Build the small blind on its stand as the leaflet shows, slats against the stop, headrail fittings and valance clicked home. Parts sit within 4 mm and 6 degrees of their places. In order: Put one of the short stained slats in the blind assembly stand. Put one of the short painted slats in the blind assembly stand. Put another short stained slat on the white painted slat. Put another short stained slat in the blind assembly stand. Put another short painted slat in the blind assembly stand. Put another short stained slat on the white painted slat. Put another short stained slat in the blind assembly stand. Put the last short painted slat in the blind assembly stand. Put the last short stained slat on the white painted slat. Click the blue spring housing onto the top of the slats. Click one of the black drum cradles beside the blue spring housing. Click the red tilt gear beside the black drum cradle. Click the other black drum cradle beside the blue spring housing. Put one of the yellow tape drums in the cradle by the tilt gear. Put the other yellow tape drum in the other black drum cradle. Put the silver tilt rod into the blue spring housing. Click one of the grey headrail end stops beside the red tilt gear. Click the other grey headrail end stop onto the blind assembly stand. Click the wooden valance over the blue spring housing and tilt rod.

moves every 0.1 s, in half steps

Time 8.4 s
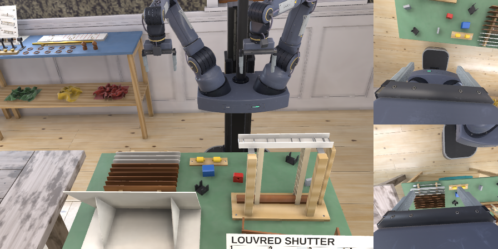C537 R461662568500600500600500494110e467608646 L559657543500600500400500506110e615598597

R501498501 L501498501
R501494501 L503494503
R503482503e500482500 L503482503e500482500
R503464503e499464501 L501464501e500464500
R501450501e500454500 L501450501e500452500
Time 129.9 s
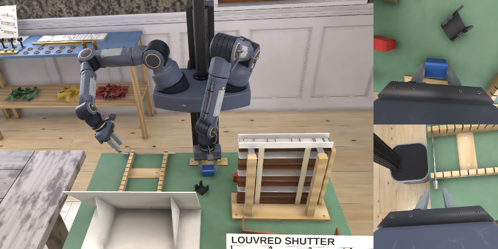C537 R406743542547588497493500400034e371666618 L506753506500600500400500500050e526621525

L501500501500500500490
hold
hold
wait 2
L503476503
L506450500
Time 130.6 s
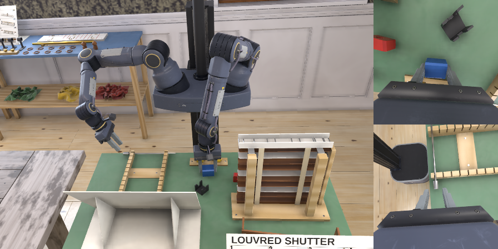C537 R405743542547588497493500400034e371666618 L506752506500600500400500500050e526620526

L520424493
L539412484
L554408476500502500500
L561410472
L562412474500502500500
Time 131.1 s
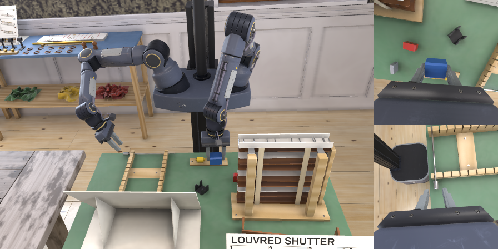C537 R406743542547588497493500400034e371666618 L516730501500600500400500501050e541604532

L562412474
L562412474500502500500
L564412472
L563410471500502500500
L563410471
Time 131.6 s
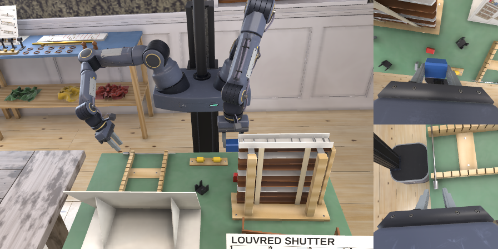C537 R406743542547588497493500400034e371666618 L531708494499600500400499503050e559593542

L563412471501502499500
L562414474501502499500
L562414474500502500500
L562412474
L561414472500502500500
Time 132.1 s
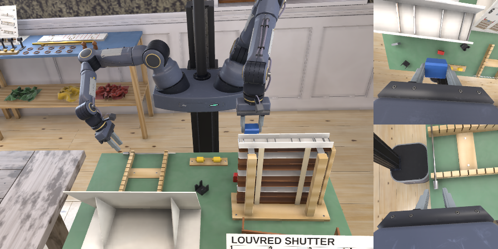C537 R406743542547588497493500400034e371666618 L547685486499600500400499504050e569588551

L561416469
L565422458500502500500
L564436446499502499500
L561460427499502499500
L550484418500502500500
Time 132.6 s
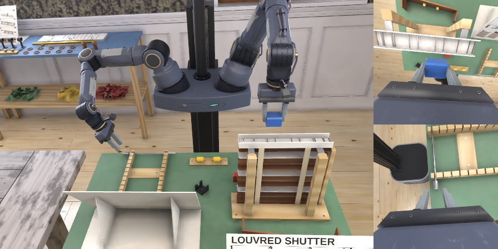C537 R406743542547588497493500400034e371666618 L563667473500600500400500506050e572590549

L538504431500502500500
L527512452
L514518477
L503520495
L501516501
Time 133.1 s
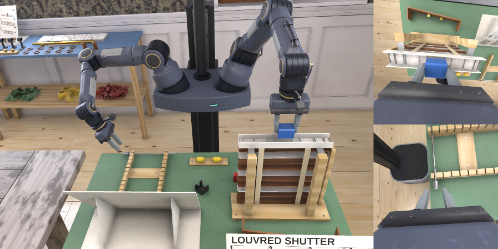C537 R406743542547588497493500400034e371666618 L568670461500600500400500507050e572598539

L501508501
hold
hold
hold
L503502503
L504506504
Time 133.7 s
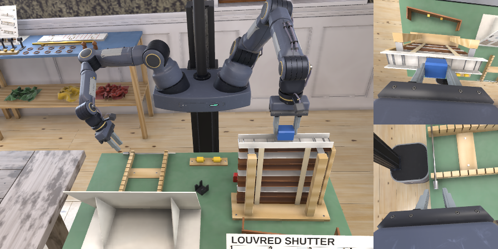C537 R406743542547588497493500400034e371666618 L568672461500600500400500507050e572598539

L504508504501498499500
L503508503
L501510501500500500500
L503510503
L503510503
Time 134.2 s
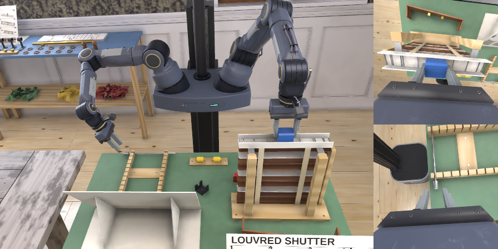C537 R406743542547588497493500400034e371666618 L569674462500600500400500507050e572598538

L503508503
L501510501
L501510501
L503510503
L503510503
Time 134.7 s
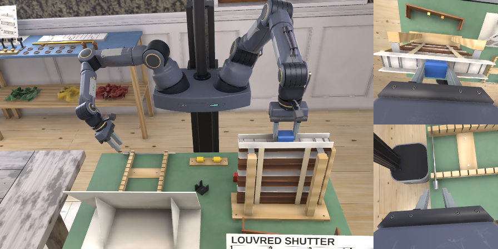C537 R406743542547588497493500400034e371666618 L569677461500600500400500507050e572599537

L503510503
L501512501
L501516501
L501522501
L503526503
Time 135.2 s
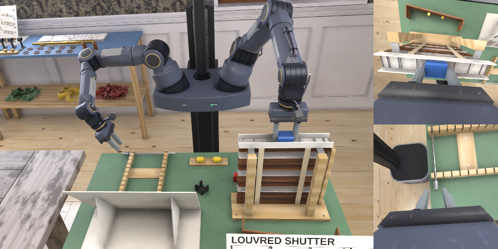C537 R405743542547588497493500400034e371666617 L569678461500600500400500507050e572599537

L503530503
L503530503
L503500500
L501500501
hold
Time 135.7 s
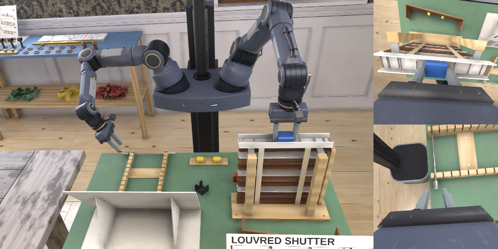C537 R406744542547588497493500400034e371666617 L569678461500600500400500507050e572599537

hold
hold
hold
L503500503500500500514
hold
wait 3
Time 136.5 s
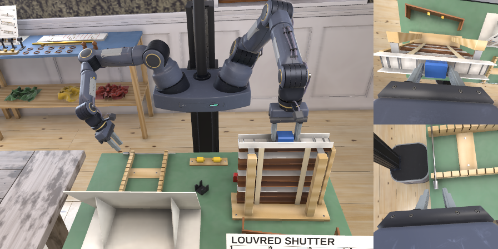C537 R406743542547588497493500400034e371666618 L569678461500600500400500507064e572599537

hold
L500492503
L501470504
L508458517500504500500
L526472550500512500500
